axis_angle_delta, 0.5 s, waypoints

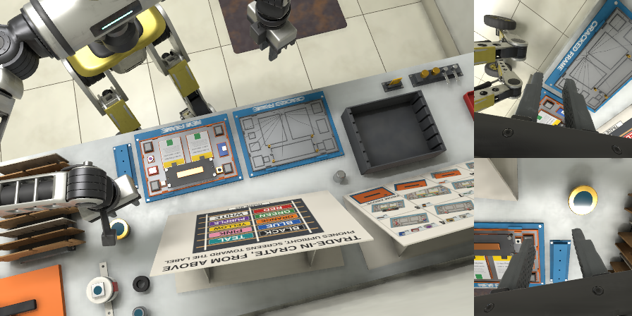R 406 -219 137, 0 0 -100, -15 -99 0, 45. L 310 255 201, 0 0 -100, 100 -1 0, 25. Base. Camera 685 -84 989, -25 15 -96, 58 81 -2

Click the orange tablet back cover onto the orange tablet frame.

right position: 1.6 -9.6 0.0; rotation: -0.01 0.00 -1.00 32.1
left position: 0.0 0.0 0.0; rotation: 0.97 0.23 -0.09 0.1
base: 0.0 0.0 0.0
